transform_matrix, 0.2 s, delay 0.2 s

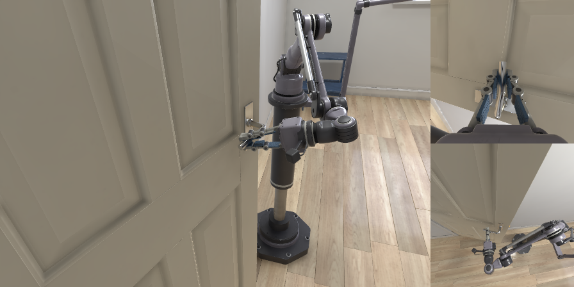R 560 -37 1020, 0 -96 -28, 2 -28 96, 15. Camera 1202 124 1448, -78 -31 -55, -33 94 -7
matrix: 1.000 0.016 -0.004 0.560 0.001 -0.277 -0.961 -0.037 -0.017 0.961 -0.277 1.020; gripper: 0.015

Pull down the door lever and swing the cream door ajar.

matrix: 1.000 -0.003 -0.008 0.563 -0.009 -0.269 -0.963 -0.031 0.001 0.963 -0.269 1.020; gripper: 0.000
